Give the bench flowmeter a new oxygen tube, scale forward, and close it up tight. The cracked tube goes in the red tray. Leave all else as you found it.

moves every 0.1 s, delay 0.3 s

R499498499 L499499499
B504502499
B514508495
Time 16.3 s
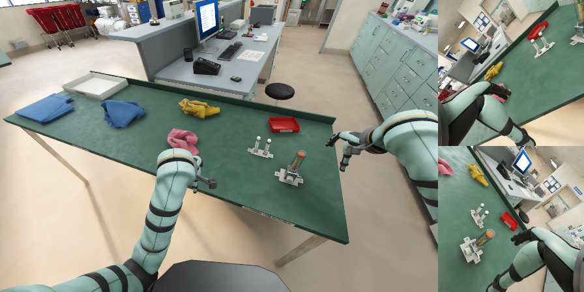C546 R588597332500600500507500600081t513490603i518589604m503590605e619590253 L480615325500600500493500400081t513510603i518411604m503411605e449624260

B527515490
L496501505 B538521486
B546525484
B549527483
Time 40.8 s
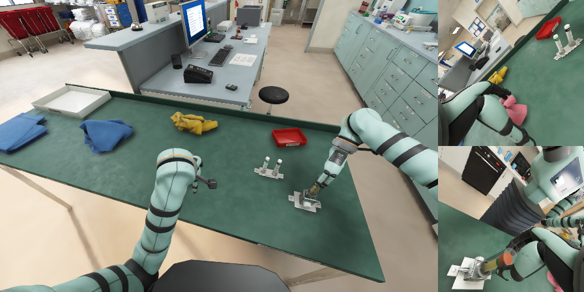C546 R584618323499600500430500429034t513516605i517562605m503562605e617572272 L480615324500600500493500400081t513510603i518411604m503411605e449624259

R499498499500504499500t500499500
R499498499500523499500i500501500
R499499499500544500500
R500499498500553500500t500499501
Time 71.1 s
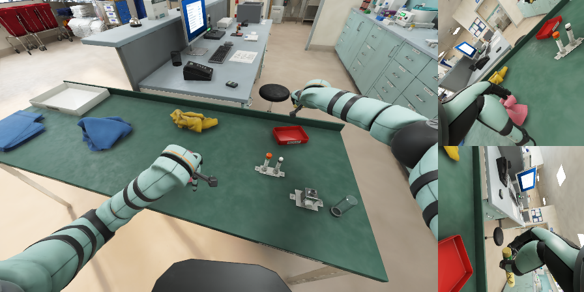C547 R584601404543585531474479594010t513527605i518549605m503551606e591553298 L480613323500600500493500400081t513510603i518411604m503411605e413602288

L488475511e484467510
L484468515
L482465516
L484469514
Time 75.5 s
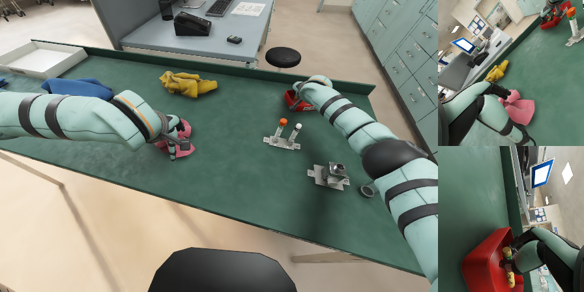C554 R584616398544585530474480594010t513528605i518549606m503551605e584573290 L469588317500600499493499400081t513510603i518411604m503411605e392544291

R500499498t501499500i500501500m500501500
Rt501499500i500501500m500501500
R500498498t501498500i500502500m500502500
R500490498t501497500i500502500m500502500
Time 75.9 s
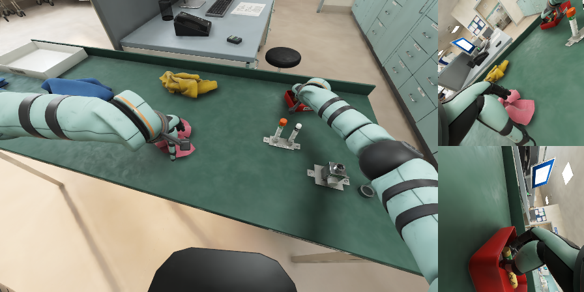C554 R584617398544585531474480594011t513527605i518550606m503552606e583573290 L469589317500600499493499400081t513510603i518411604m503411605e392544292

R500481496t500493500i500507500m500506500
R498478486m500505500
R497480476t499496500m500503500
R497488475t500499500
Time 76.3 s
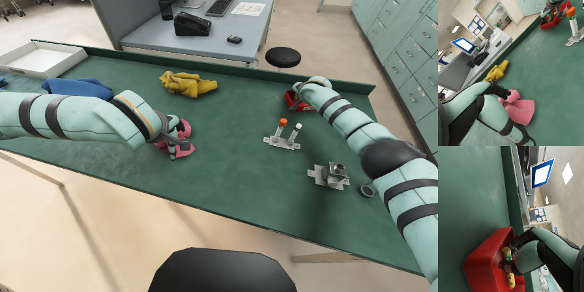C554 R584613397544585530474480594018t513524605i518553606m503555606e585572290 L469589317500600499493499400081t513510603i518411604m503411605e392544291

R498495479i499500499e516503489
R499498488
R499499496
hold
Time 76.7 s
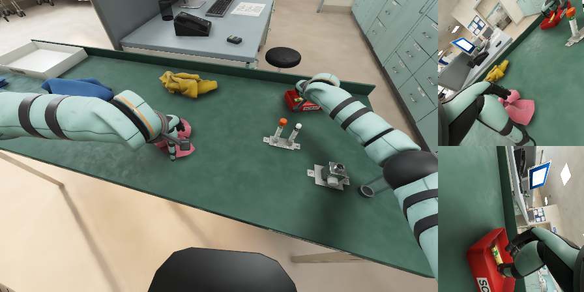C554 R583608388544584531474479594025t513520605i518558606m503558606e596574283 L469588317500600499493499400081t513510603i518411604m503411605e392544292

hold
hold
hold
hold
R501498499
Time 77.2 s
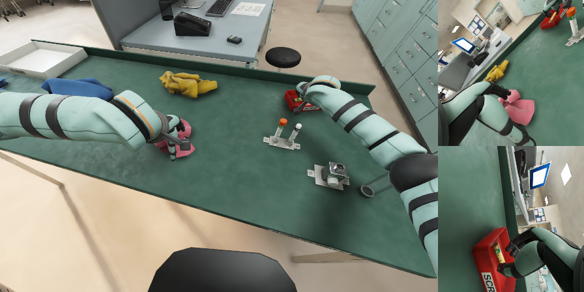C554 R583608387544585530474480594025t513521605i518557605m503558606e597574283 L469589317500600499493499400081t513510603i518411604m503411605e392544292

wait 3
R500496498 L500496498
R500489498501500500500e494497499 L500490498501500500500e500488497
R500481498e489491498 L500483498e500478494
R499475498e486484498 L500477498e500473492
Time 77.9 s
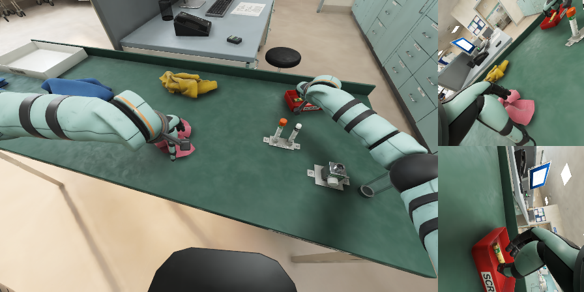C554 R583608387544585530474480594025t513521605i518557605m503558606e597574283 L469588317500600499493499400081t513510603i518411604m503411605e392544292

R499472497e486481499 L500474497e500473493
R499473498e487479499 L499473498e500474493
R500478499e488479499 L500477500e500477494
R500482500e488480499 L500482500e501481495
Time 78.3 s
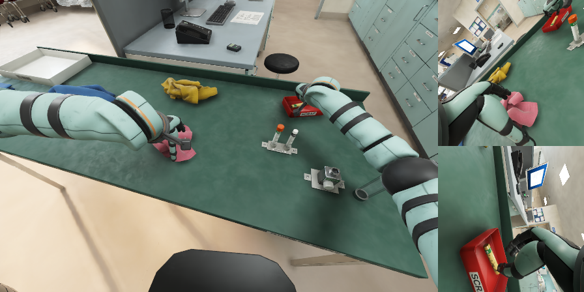C552 R583607391544584531474479594025t513521605i518557605m503558606e593576285 L469588321500600500493500400081t513510603i518411604m503411605e392539293

R500482500e489480499 L500482499e501482495
R500481499e490480499 L500480499e501482495
R499482498e490480499 L500481499e501483496
R500482498e489480499 L500482499e501483496
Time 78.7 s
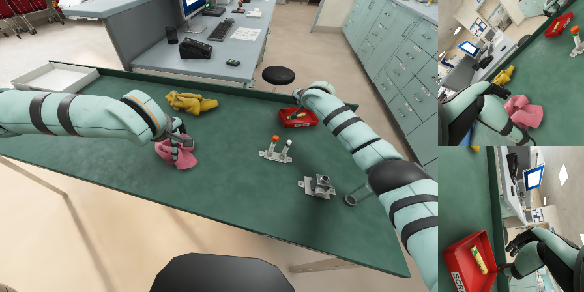C550 R584608396544584531474479594025t513521605i518557605m503558606e589577289 L469589326500600500493500400081t513510603i518411604m503411605e393540295

R500481498e489479500 L500482499e501482496
R500481498e489478500 L500481499e501481496
R499482499e487478500 L500481499e501481496
R500485499e486478501 L500484500e501483497
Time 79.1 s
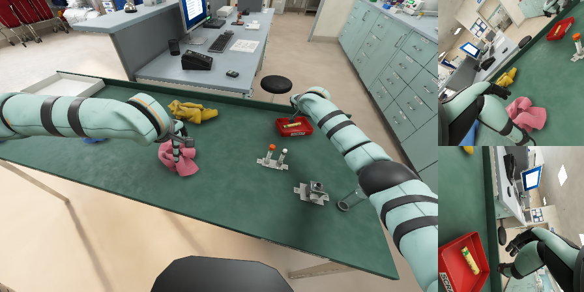C548 R584609400544584531474479594025t513521605i518557605m503558606e586578293 L470590330500600500493500400081t513510603i518411604m503411605e393540297

R500491498e488483501 L500490500e501488498
R499497498e492493501 L500497499
R500500499e496500502
hold
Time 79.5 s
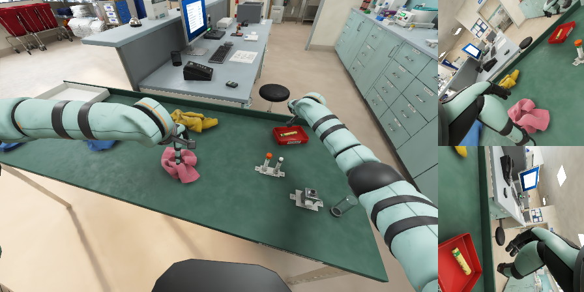C547 R585613404544584531474479594025t513521605i518557605m503558606e582579296 L470593334500600500493500400081t513510603i518411604m503411605e394543299

R500497499500500500500 L501497500500500500500
R500496498
L500497497
Re504491503
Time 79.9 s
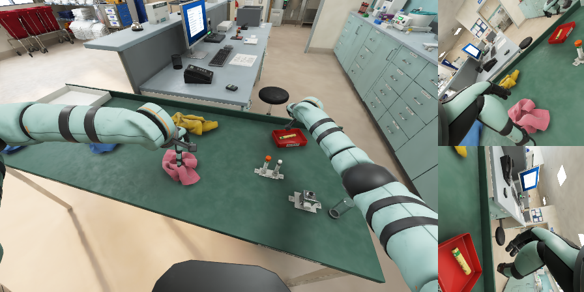C546 R585614405544584531474479594025t513521605i518557605m503558606e581580296 L470594334500600500493500400081t513510603i518411604m503411605e394544300

Re508485503
Re508483504
Re507483504
Re506483504
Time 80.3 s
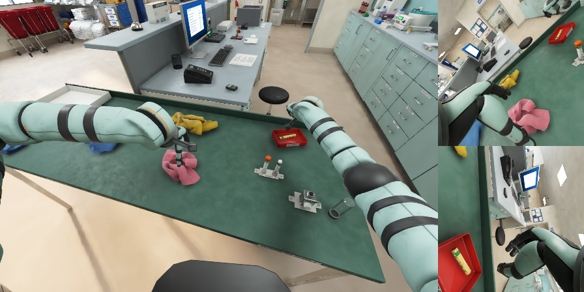C546 R584614405544584531474479594025t513521605i518557605m503558606e584577297 L470594334500600500493500400081t513510603i518411604m503411605e394544300

Re504482505
Re502482505
Re500484505
L500498499
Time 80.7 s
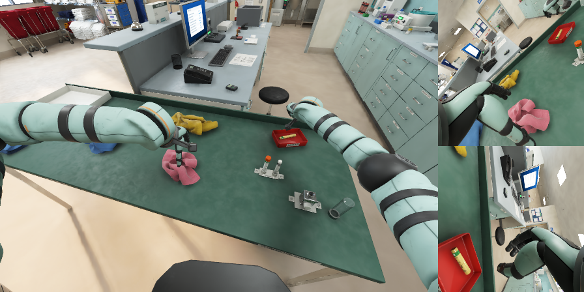C546 R584614405544584531474479594025t513521605i518557605m503558606e587570298 L470594334500600500493500400081t513510603i518411604m503411605e394544300

hold
hold
R494499491499502503500t500499499i500501500m500501499
R488500482498505505500t500495499i500506500m500505499
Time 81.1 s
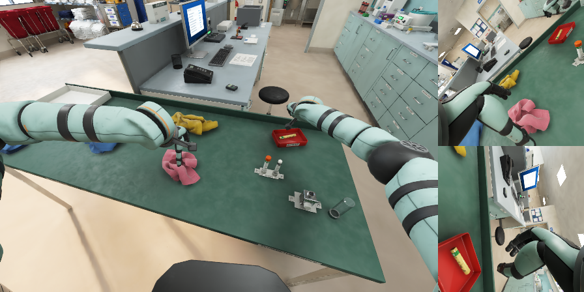C546 R585614405544584531474479594025t513521605i518557605m503558606e588565298 L470594334500600500493500400081t513510603i518411604m503411605e394543300

R482501473497508508500t500495500
R476502467496509511500e516501491
R474502464495510512500
R473502463494511512500
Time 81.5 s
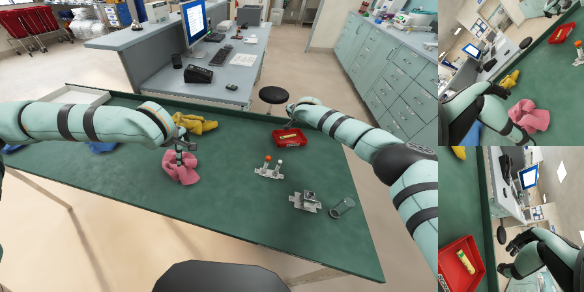C547 R581614399541587527480480596030t513518604i518561605m503560605e593567295 L470594334500600500493500400081t513510603i518411604m503411605e394543299

R473503463494512513500
R473503463495512513500
R473503463495511512500
R474503463495511512500e503505496
